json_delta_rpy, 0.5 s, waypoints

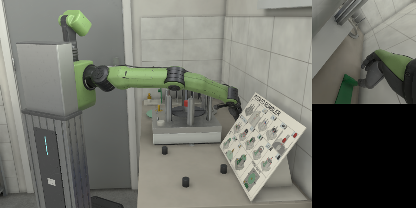R 440 -725 837, 28 -30 -91, 93 31 19, 36, tips 15 22 124, 24 72 125, 6 73 125, -10 40 66. Base. Camera -993 -962 1360, 86 42 -30, 44 -90 -2

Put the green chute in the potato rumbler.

{"arm": {"position": {"x": -9.7, "y": -8.9, "z": 0.4}, "rotation": {"roll": 1.6, "pitch": 3.2, "yaw": -2.7}, "thumb": {"thumb_x": 0.1, "thumb_y": -0.2, "thumb_z": 0.0}, "ring": {"ring_x": 0.0, "ring_y": 0.0, "ring_z": 0.1}}, "base": {"forward": 0.1, "left": 0.0, "turn_left": 0.0}}
